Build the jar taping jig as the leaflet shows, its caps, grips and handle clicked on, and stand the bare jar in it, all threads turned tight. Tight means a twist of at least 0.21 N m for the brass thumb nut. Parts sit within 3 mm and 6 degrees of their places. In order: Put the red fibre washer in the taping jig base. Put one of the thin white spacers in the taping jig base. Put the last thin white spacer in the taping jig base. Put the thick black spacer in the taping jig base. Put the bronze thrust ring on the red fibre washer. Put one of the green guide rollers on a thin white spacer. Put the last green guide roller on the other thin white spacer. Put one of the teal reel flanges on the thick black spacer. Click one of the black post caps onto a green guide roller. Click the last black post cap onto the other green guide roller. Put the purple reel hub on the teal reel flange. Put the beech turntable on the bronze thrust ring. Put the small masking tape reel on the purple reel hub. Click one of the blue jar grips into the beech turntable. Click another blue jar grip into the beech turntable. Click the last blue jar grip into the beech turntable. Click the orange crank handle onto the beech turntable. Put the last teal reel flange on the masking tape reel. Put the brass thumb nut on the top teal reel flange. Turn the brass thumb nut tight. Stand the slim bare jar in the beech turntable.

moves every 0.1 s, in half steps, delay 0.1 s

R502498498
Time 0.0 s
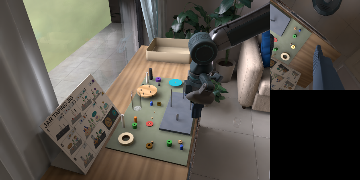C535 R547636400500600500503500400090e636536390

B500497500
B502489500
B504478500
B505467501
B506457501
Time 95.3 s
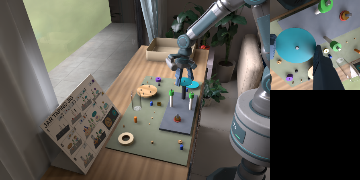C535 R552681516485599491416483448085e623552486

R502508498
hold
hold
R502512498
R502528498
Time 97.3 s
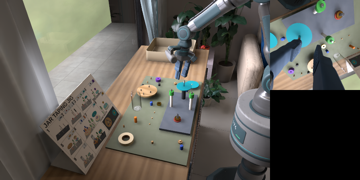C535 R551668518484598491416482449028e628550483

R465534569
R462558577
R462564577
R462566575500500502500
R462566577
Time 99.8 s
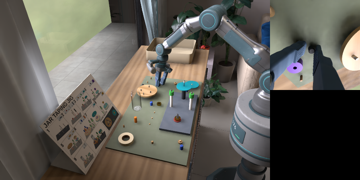C535 R527713566483598490417481448021e594589522

hold
hold
hold
hold
R502486498
R503472496
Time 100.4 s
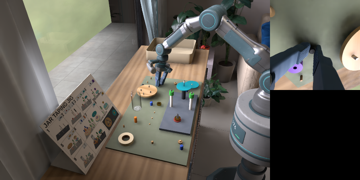C535 R527712566484598490417481448014e594589522

R504460488
R506454475
R512450447
R516446422
R518444410
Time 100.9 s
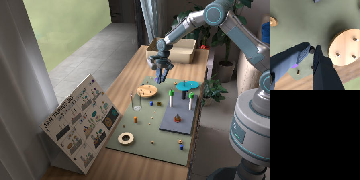C535 R529700556483598491417481448014e599577513

R519444408
R520446410
R520446410
R521446408
R519446408
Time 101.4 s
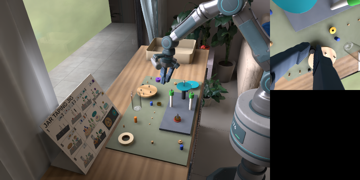C535 R533687534483598491417481448014e606565500

R519446408
R519446408
R519448408
R517456416
R514486439
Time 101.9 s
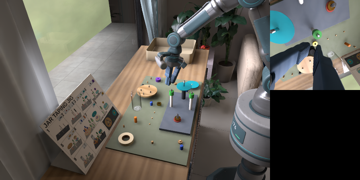C535 R538673507483598491417481448014e620553482

R508516465
R502524486
R503514496
R504504499
hold
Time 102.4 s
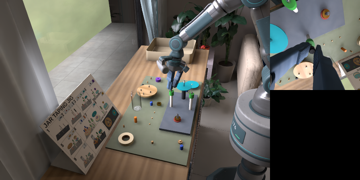C535 R539676503484598490417481448014e619553481

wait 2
R502500498
R502502498500500502500
R502506498
R502508498
R502510498
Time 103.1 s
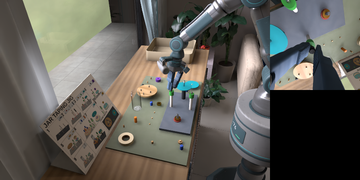C535 R539678503483598490417480448014e618553482

R502508498
R502504498
hold
hold
hold
R502506498
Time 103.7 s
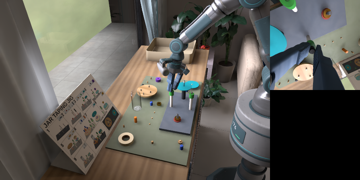C535 R539680503483598490417480448014e617554482

R502514498
R502512498
R502508498
R502500498
R502494498
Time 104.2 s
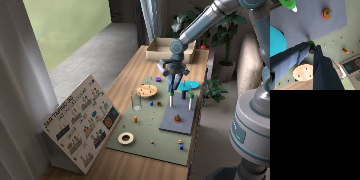C535 R539681503483598490417480448014e616554482

R502492498
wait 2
R502494498
R502496498500500500510
R502498498
hold
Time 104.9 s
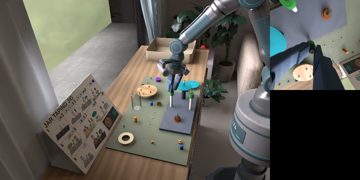C535 R539680503483598490417480448015e617554482

hold
R502496498
R500480498
R496462501
R485462520500508500500
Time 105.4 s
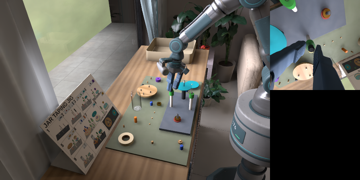C535 R538678503483598490417480448024e617554482

R471474546500516500500
R457502570500522500500
R450526583500524500500
R448538587500526500500
R448538589502528502500
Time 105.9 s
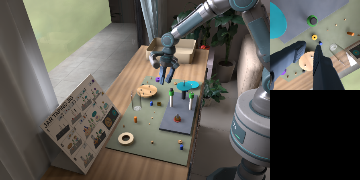C535 R528678519482598492409481463024e611558488

R448536587502528502500
R448536587502528502500
R446538587502528500500
R448538589502528500500
R448538587502528502500
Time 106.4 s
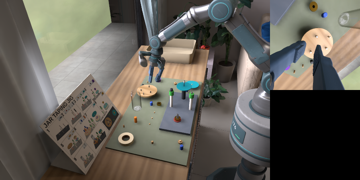C535 R512690546482598497402481490024e594576504

R448538587502528502500
R446538587502526502500
R451542581502524500500
R467548558502518500500
R481548529502510502500
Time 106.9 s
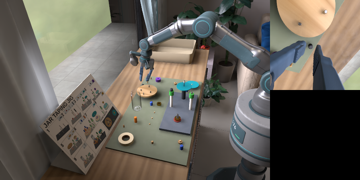C535 R499702568482598501402482512024e583598517

R493532509
R500516500502502502500
R502506498
hold
hold
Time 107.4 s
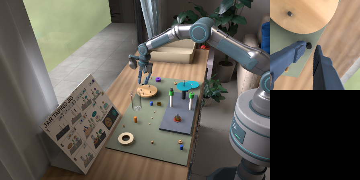C535 R498707569481598502403481514024e581602518

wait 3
R503496496
hold
R503494496
hold
hold
